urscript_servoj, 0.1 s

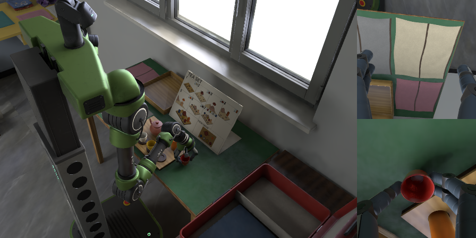R joints -24 -13 117 -32 -79 -127, 408 -136 42, 0 0 -100, -87 49 0, 39, tips 0 -28 145, 12 28 147, -12 29 147. L joints 60 11 123 -22 -99 -155, 267 622 224, 0 0 -100, -9 100 0, 126, tips 0 75 145, 12 -74 147, -12 -74 147. Torso joints 595. Base. Camera -243 -979 1338, 42 59 -69, 81 -58 0
servoj([-0.4166, -0.2348, 2.0386, -0.5499, -1.3746, -2.2223]) # right
rq_move(175) # right
set_thumb([0.000, -0.028, 0.145]) # right
set_index([0.012, 0.028, 0.147]) # right
set_middle([-0.012, 0.029, 0.147]) # right
servoj([1.0436, 0.1962, 2.1474, -0.3830, -1.7312, -2.7104]) # left
rq_move(0) # left
set_thumb([0.000, 0.075, 0.145]) # left
set_index([0.012, -0.074, 0.147]) # left
set_middle([-0.012, -0.074, 0.147]) # left
set_torso([0.595])
set_base([0.000, 0.000, 0.0000])

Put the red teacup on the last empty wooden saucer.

servoj([-0.4220, -0.2203, 2.1309, -0.5437, -1.4679, -2.2740]) # right
rq_move(205) # right
set_thumb([0.000, -0.020, 0.143]) # right
set_index([0.012, 0.021, 0.146]) # right
set_middle([-0.012, 0.021, 0.146]) # right
servoj([1.0439, 0.1955, 2.1479, -0.3825, -1.7299, -2.7099]) # left
